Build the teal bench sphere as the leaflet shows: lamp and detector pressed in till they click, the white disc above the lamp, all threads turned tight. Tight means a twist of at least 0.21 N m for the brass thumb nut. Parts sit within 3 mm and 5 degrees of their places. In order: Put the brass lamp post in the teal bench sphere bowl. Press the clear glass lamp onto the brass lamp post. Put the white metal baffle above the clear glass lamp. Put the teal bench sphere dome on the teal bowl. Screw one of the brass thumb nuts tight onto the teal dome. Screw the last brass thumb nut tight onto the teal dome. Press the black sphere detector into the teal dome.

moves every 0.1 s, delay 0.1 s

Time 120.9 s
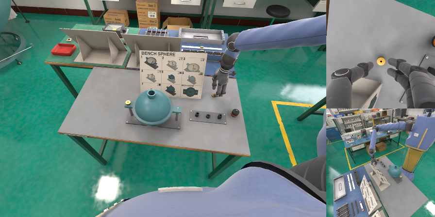C555 R587701424500600500514500401036t500470676i515528678m485529678e645551354 E487555

hold
hold
R500497498
hold
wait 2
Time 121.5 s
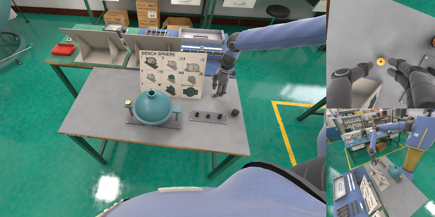C555 R587701424500600500514500401036t500470676i515528678m485529678e645551354 E487555

R499507500
R499514500499499500500
R499514500
R500510499
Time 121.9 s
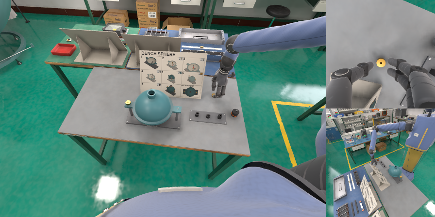C555 R587705425500600499515499401036t500470676i515528678m485529678e643553355 E487555

R500508498
R499507499t500504500i500496500m500497500
R499505499i500495500m500496500
Rt500504500i500495500m500496500
